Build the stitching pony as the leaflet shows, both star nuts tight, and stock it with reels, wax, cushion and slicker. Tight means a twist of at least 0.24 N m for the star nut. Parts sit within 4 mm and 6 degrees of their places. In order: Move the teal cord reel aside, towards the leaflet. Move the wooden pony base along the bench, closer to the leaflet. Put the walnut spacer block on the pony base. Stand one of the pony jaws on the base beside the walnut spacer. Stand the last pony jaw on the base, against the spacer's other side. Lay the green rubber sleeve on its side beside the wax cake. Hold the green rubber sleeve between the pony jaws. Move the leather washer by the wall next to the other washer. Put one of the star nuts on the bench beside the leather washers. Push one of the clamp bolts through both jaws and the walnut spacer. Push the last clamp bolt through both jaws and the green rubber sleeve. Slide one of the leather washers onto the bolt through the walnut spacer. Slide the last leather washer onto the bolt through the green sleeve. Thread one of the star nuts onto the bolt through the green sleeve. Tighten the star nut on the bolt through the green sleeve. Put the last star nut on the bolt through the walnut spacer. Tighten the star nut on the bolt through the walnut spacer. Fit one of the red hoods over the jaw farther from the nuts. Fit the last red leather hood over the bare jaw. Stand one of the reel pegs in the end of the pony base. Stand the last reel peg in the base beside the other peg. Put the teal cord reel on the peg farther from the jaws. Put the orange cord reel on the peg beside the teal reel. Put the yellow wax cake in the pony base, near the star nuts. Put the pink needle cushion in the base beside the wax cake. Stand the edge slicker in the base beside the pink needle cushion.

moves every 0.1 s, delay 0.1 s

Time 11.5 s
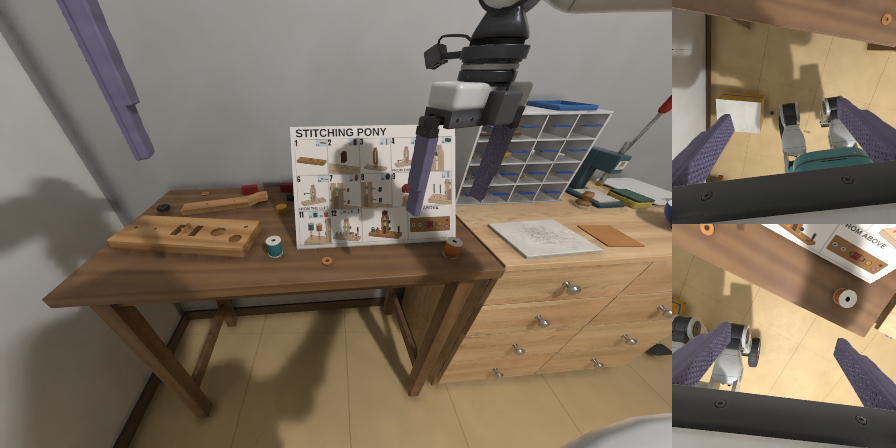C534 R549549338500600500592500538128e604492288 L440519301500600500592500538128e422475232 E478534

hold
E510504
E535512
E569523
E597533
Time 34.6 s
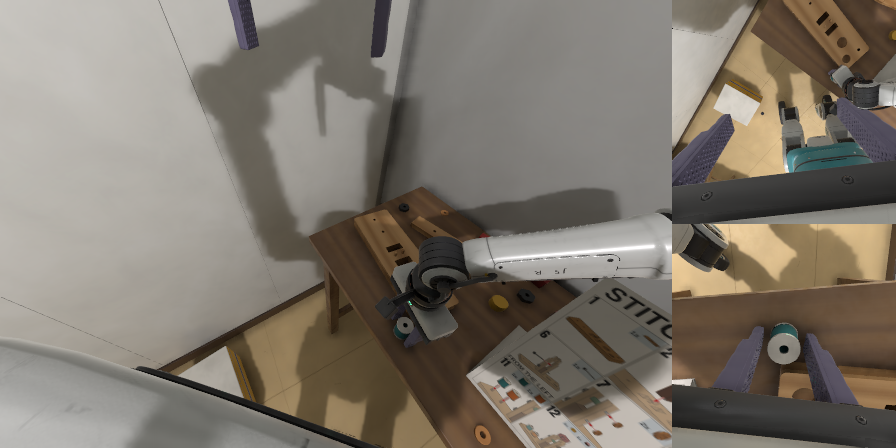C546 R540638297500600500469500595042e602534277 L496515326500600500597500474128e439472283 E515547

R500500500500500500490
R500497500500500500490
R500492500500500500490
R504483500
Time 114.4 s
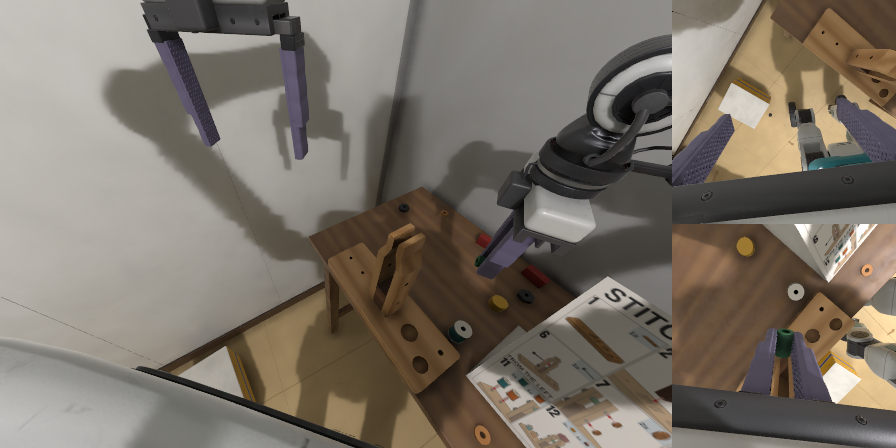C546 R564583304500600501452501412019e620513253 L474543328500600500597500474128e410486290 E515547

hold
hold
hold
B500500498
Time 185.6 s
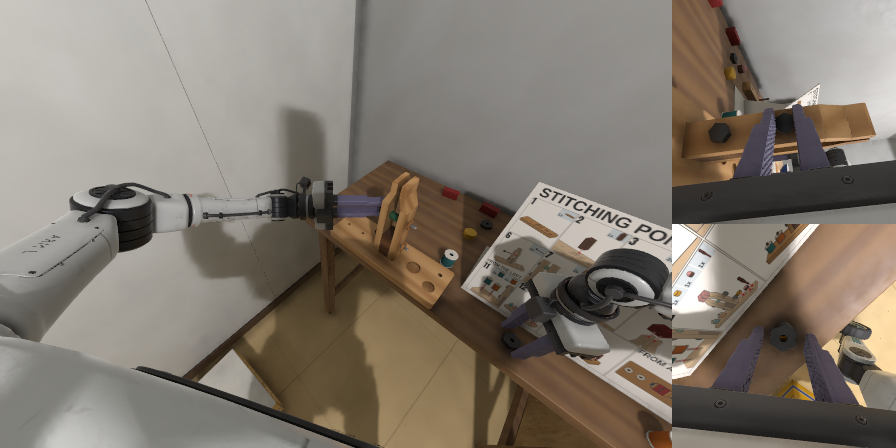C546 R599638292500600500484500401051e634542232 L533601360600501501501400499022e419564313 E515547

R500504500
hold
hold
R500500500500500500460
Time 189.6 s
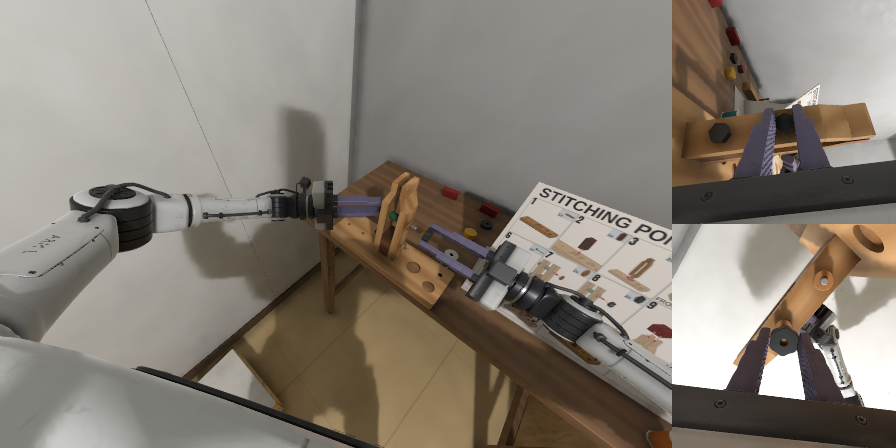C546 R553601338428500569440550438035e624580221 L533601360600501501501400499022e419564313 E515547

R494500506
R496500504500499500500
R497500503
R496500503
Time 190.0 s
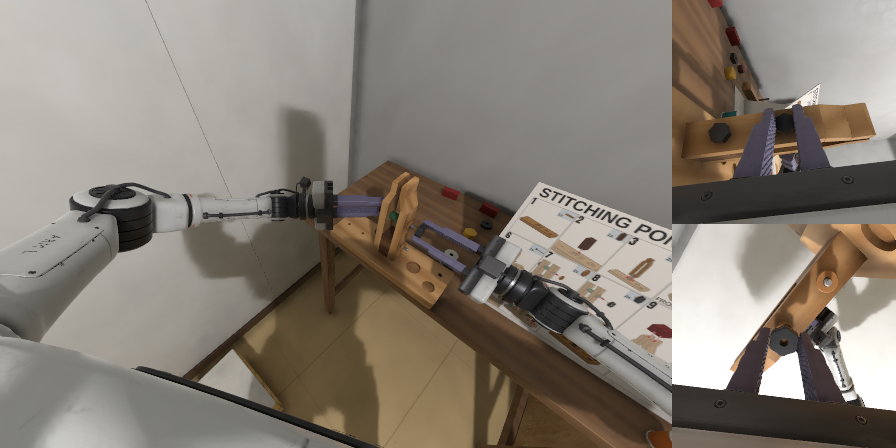C546 R550601340427500569441550437035e623581225 L533601360600501501501400499022e419564313 E515547

R495500504
R495499504
R497499503
R498500501
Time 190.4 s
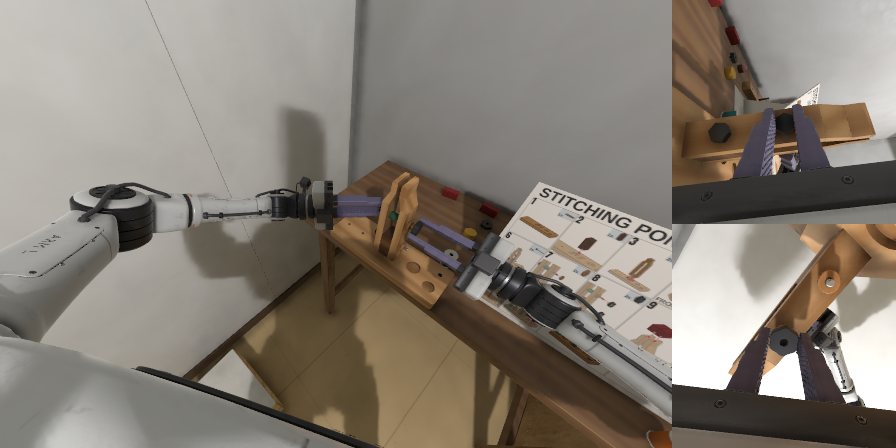C546 R548601342428500569440550437035e622582227 L533601360600501501501400499022e419564313 E515547

hold
hold
hold
R499500500483500516500
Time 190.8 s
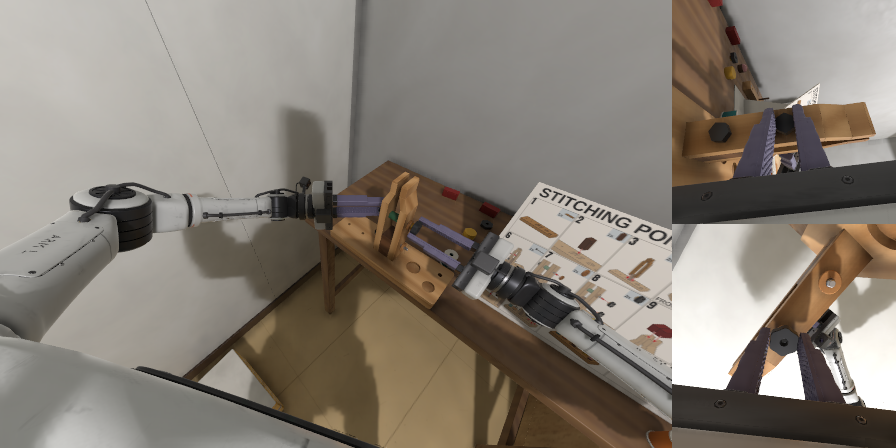C546 R548601342428500569440550437035e622582227 L533601360600501501501400499022e419564313 E515547

R499500500465500533500
R499500500459499539500e508484509
R499500499459499539500
R499500499458499539500
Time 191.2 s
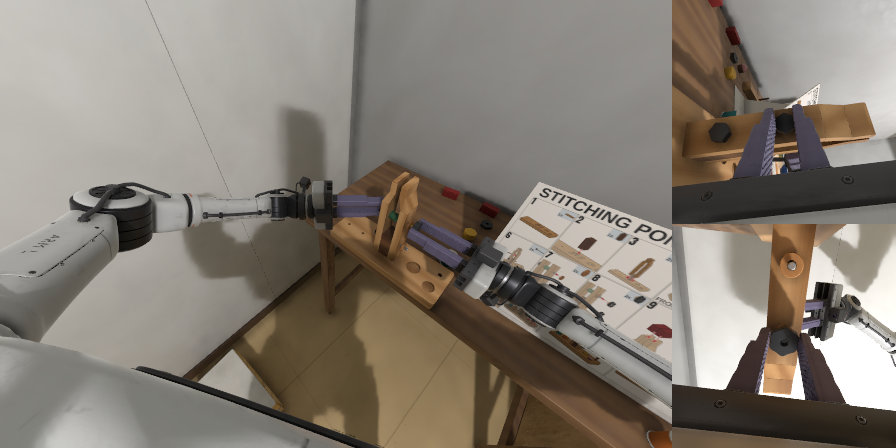C546 R548601342428500569432484429035e624578229 L533601360600501501501400499022e419564313 E515547

R499500499458499539500
R498500500459499539500
R498500500459499539500
R499500499459499539500e505484510
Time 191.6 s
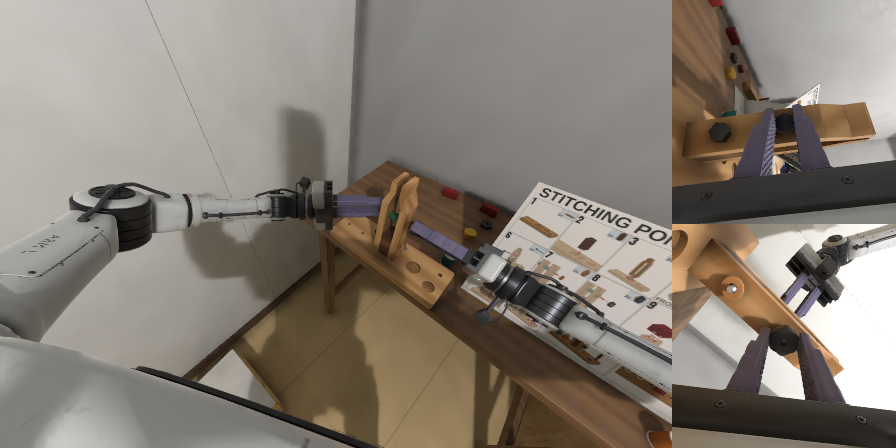C546 R548601342428500569465414463035e626573232 L533601360600501501501400499022e419564313 E515547

R499499499458499539500
R499499500458499539500
R498500500459499539500
R498500500459499539500
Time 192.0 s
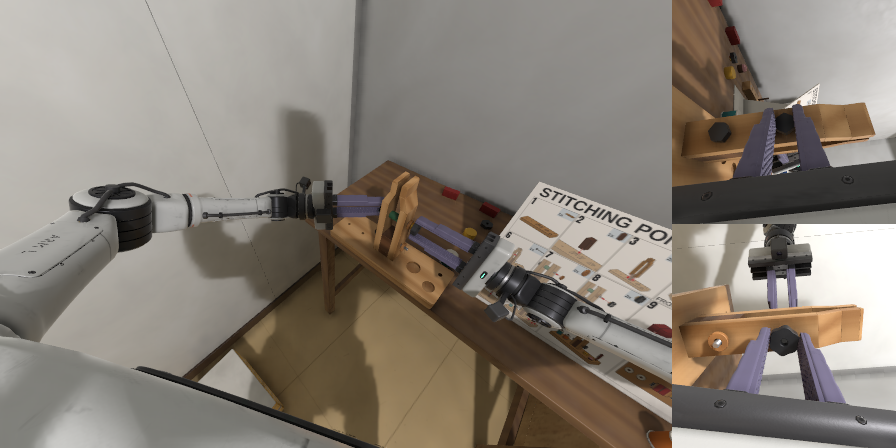C546 R548601342428500569523406524035e628567236 L533601360600501501501400500022e419564313 E515547

R498500499459499539500e501486510
R499500499459499539500
R499500500459499539500
R498500500459499539500
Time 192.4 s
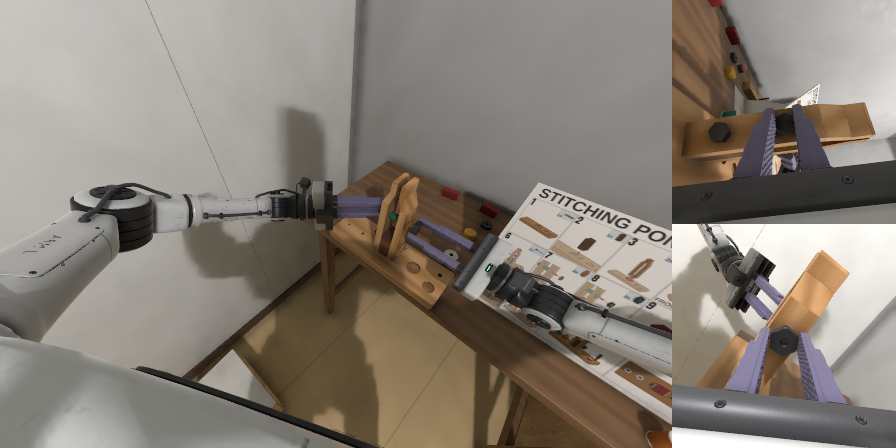C546 R548601342428499570565465567035e628563239 L533602360600501501501400499022e419564313 E515547

R498499500458499539500
R499499499459498539500e500485511
R499500499459498539500
R498499500459499539500
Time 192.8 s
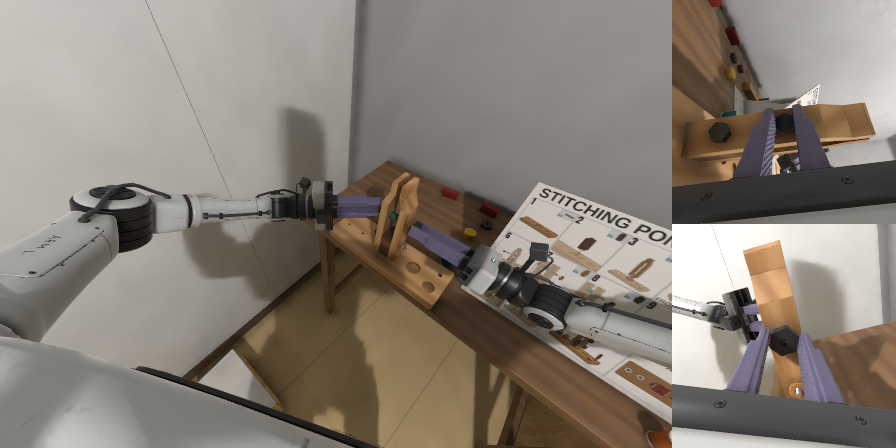C546 R548601342428500570561549563035e628558242 L533601360600501502501400499022e419564313 E515547

R498499500459499539500
R499500500459499540500e497490511
R499500500459499540500
R499499500459499540500
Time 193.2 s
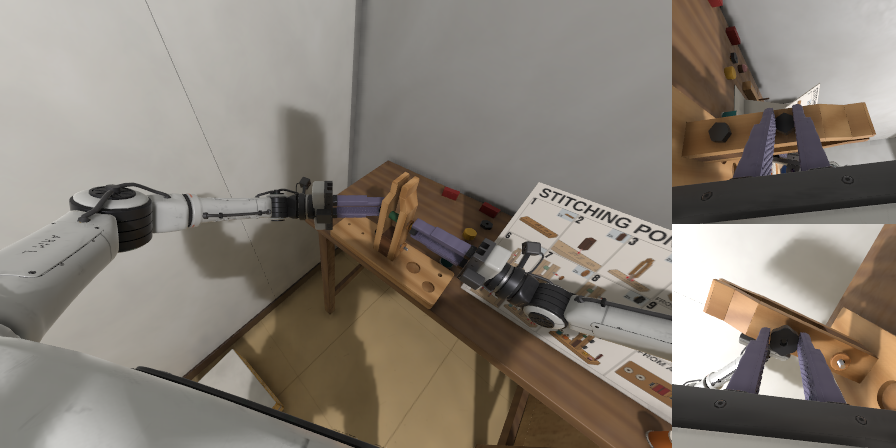C546 R548601342428500569513598513035e628554246 L533601360600501501501400499022e419564313 E515547

R499499500462499537500
R499499500477499522500
R499500500492500508500
hold
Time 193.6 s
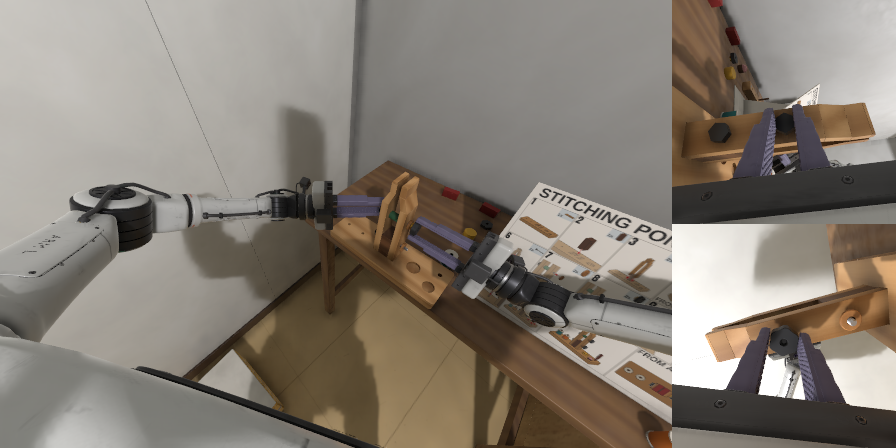C546 R548601342428500569472591470035e627551248 L533601360600501501501400499022e419564313 E515547

hold
R499499500501499500510
R499499500501499500508
hold
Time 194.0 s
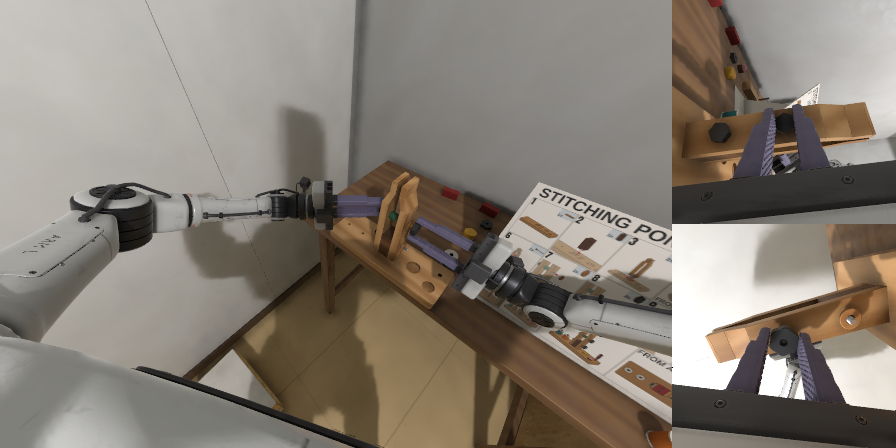C546 R548601342428500569471591470035e627551248 L533601360600501501501400499022e419564313 E515547

hold
R501501500503500497500
R501501500517500483500
R500500500533500468500
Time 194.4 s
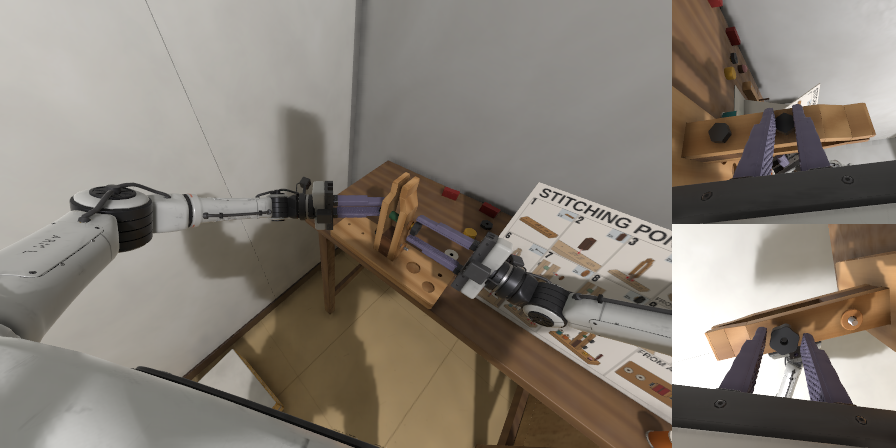C546 R547601342427500569476594475043e627551248 L533601360600501501501400499022e419564313 E515547

R500500500540500462500
R501501500541500461500e502507493
R500500500541500461500
R500500500541500461500
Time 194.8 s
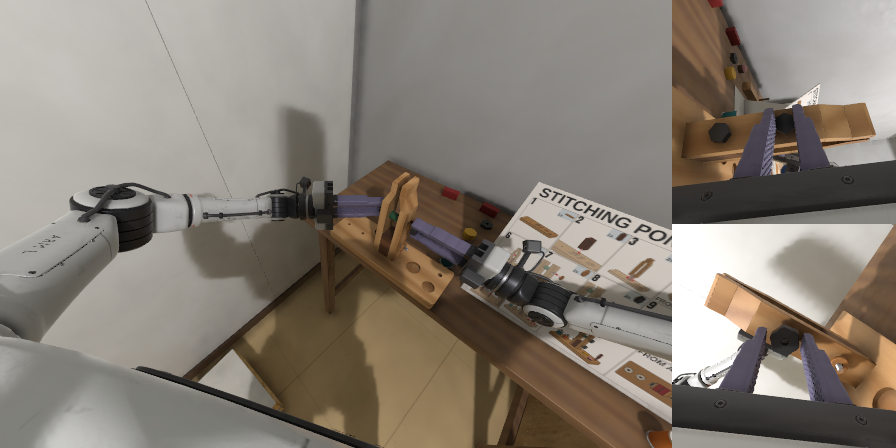C546 R548601342427500569532589533043e628555245 L533601360600501501501400499022e419564313 E515547

R500500499541500461500
R501500500542500461500e500509494
R500500500542500461500
R500500500541500461500
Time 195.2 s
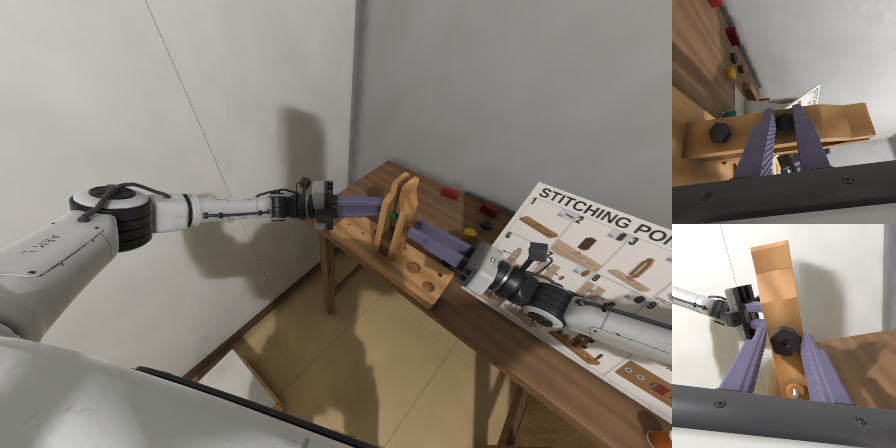C546 R548601342427500569567522571043e628559242 L533601360600501501501400499022e419564313 E515547

R500500499541500461500
R500500500541500461500
R500500500541500461500e499510493
R500500500541500461500
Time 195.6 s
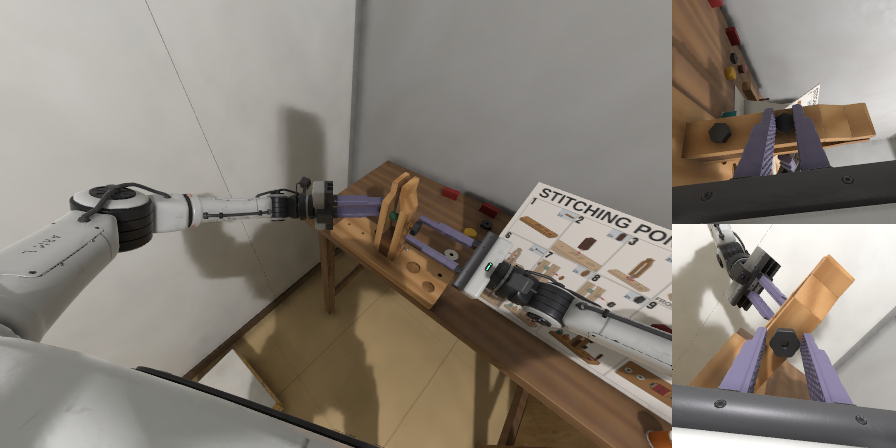C546 R547601342427500568554439558043e628564238 L533601360600501501501400499022e419564313 E515547

R500500500541500462500
R500500500541500462500
R500500500542500461500e497511494
R500500500542500461500
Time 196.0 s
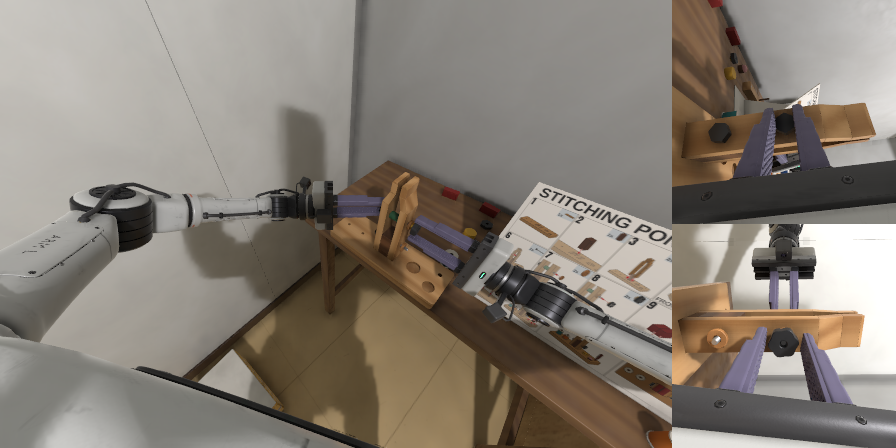C546 R548601342427500569503400504043e627569235 L533601360600501501501400499022e419564313 E515547

R500500500541500461500
R500500500541500461500
R500500500541500462500
R500501500541500462500e495512494
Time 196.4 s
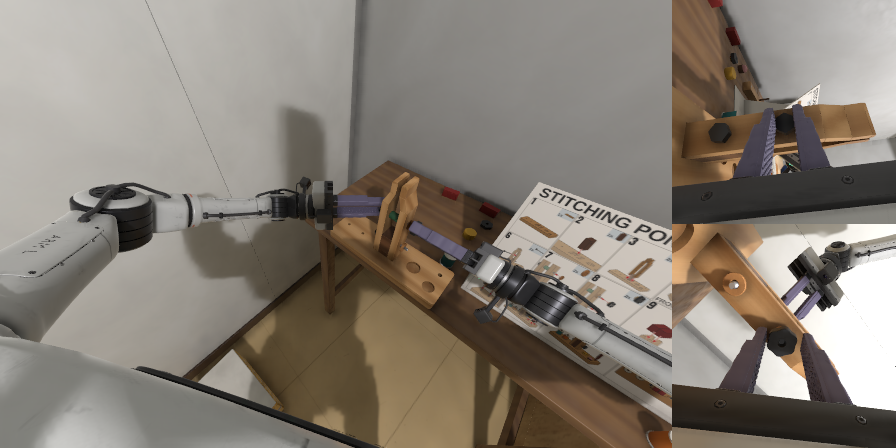C546 R548601342427500569449433446043e625574232 L533601360600501501501400499022e419564313 E515547

R499500500541500461500
R500500500541500461500
R500500500541500461500
R500500500541500461500
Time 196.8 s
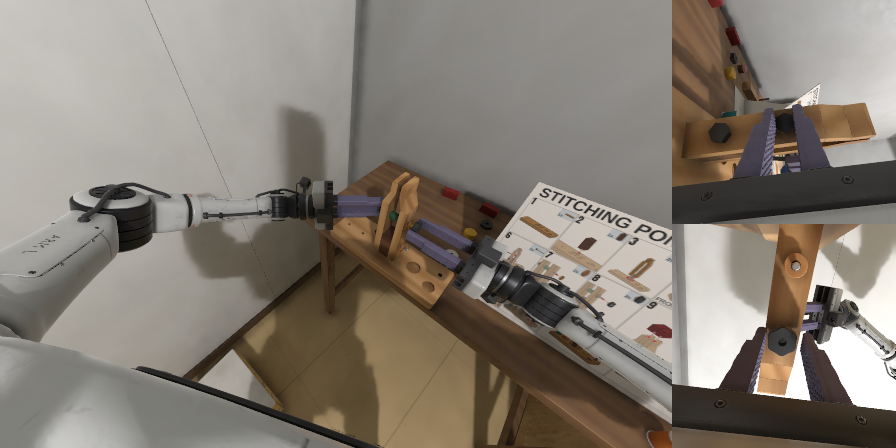C546 R548601342428500569432513428043e623580229 L533601360600501501501400499022e419564313 E515547

R499499500541499462500
R499500500538499464500e487519492
R500501500523500478500
R501500500508500493500
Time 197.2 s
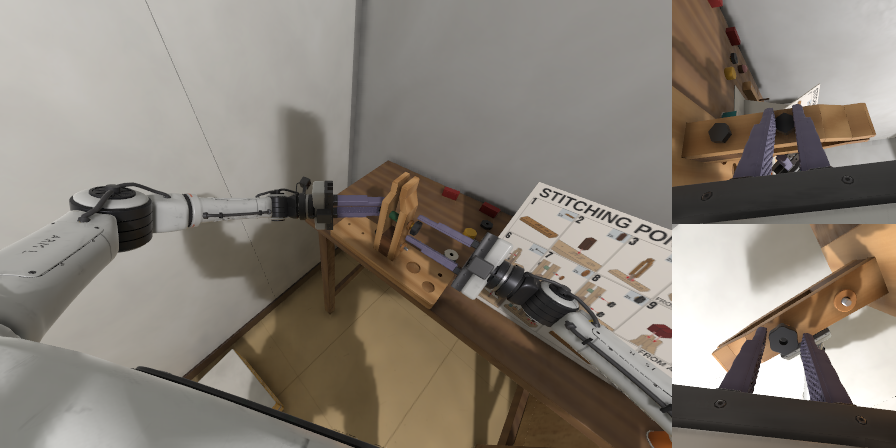C546 R547601342427500569459580456043e618587225 L533601360600501501501400499022e419564313 E515547

hold
hold
R499500500499500500479
hold
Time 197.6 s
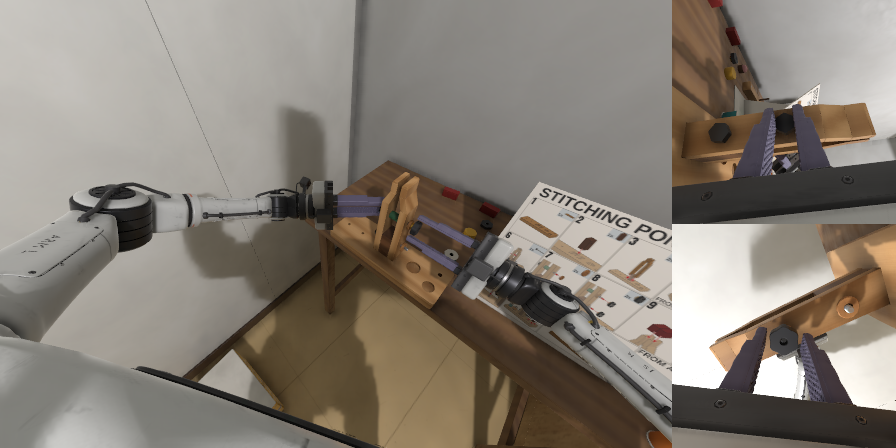C546 R548601342427500569461582459043e617588225 L533601360600501501501400499022e419564313 E515547

hold
hold
hold
hold
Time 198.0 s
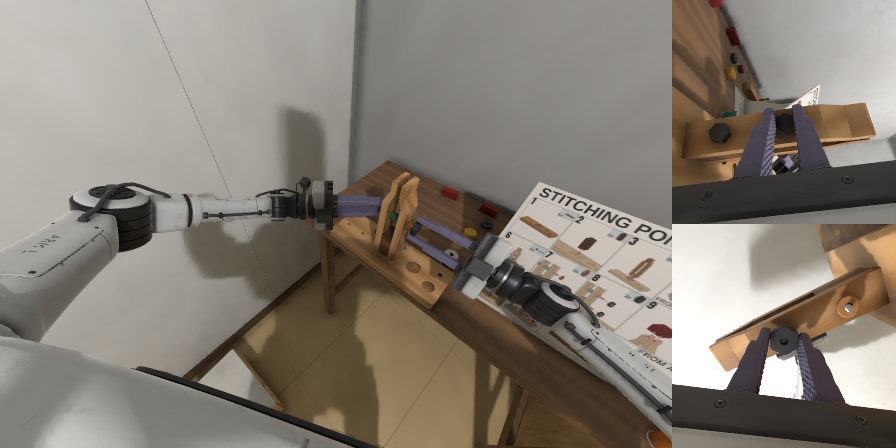C546 R547601342427501569461582458035e618588225 L533601360600501501501400499022e419564313 E515547

R500501500497500503500
R500501500483500517500e498502499
R500500500467500532500
R500501500460500538500
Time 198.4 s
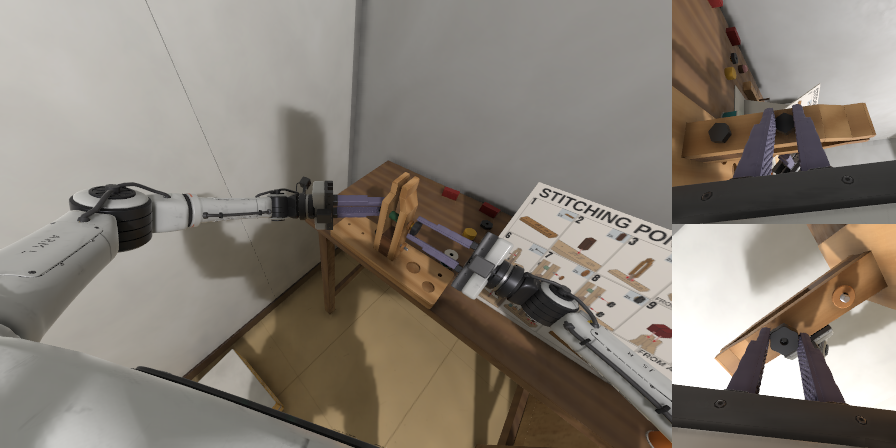C546 R548601342427500569448565445034e617588225 L533601360600501501501400499022e419564313 E515547

R500501500458500539500
R500501499458500539500
R499501499458500539500
R499502499458500539500
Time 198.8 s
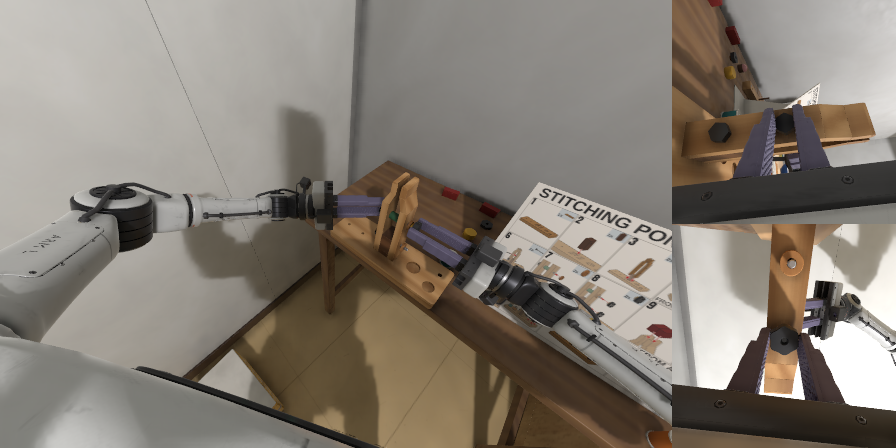C546 R548600343428499569432484428034e620584227 L533601360600501501501400499022e419564313 E515547

R499502499458499538500e509484508
R499501499459499538500
R499501499459499539500
R498501499458499539500e507484509
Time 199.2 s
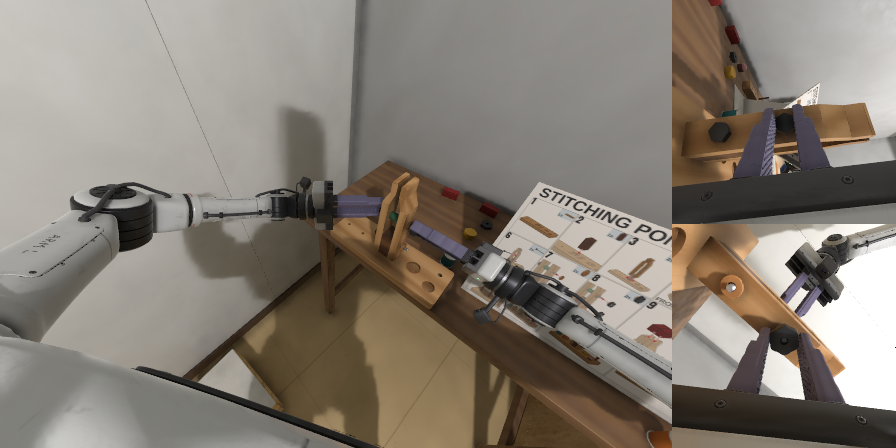C546 R548601343428499569465414463034e624578229 L533601360600501501501400499022e419564313 E515547

R498500499458499539500
R498500499459499539500
R499500498459499539500
R499499498459499539500
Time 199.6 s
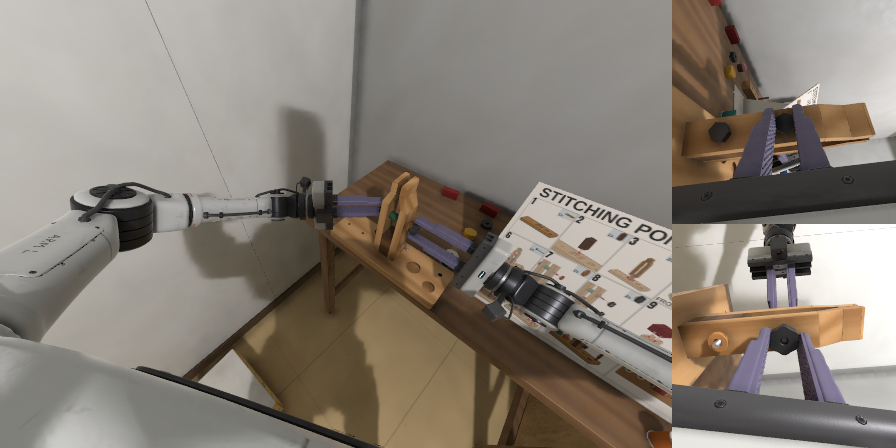C546 R548601343428499570524406523034e626573233 L533601360600501501501400500022e419564313 E515547

R499499499458499539500e504483510
R498499499458499539500
R499499499459499539500
R499499499459499539500
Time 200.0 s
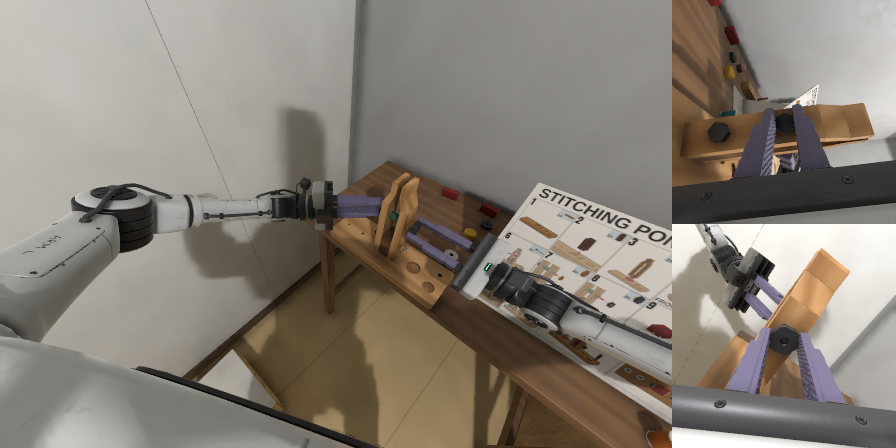C546 R548601343428500570566465567034e627568236 L533601360600500501500400500022e420564313 E515547

R499499499459498539500
R499499499459498539500e502484511
R499499499459499539500
R499499500459499539500
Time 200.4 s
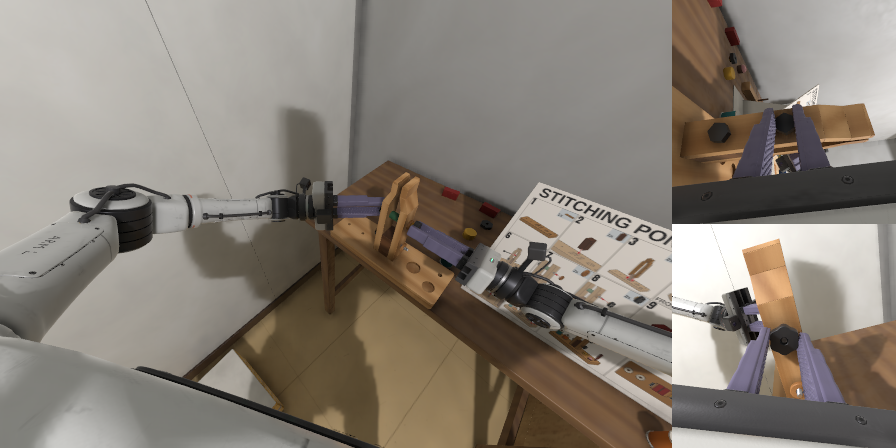C546 R547601343428500570561549562034e628562240 L533601360600500502500400500022e419564312 E515547

R500499500460499540500
R500499500460499540500e499487511
R500499500459499539500
R500499500459499539500
